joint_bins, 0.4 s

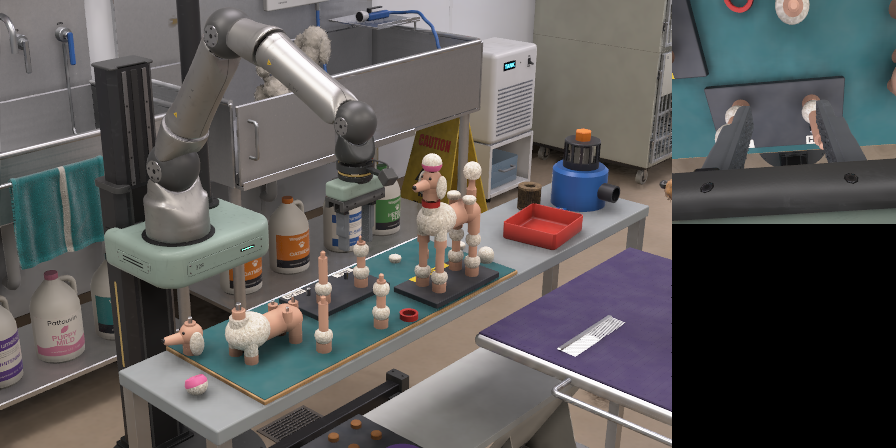R joints -2 28 -3 86 1 66 -1, 595 -4 157, 0 0 -100, 0 -100 0, 51. Torso joints 484. Base. Camera 1759 -1241 867, -65 66 -37, 72 70 -1

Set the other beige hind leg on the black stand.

134 166 128 68 130 151 123 125 128 128 128 128
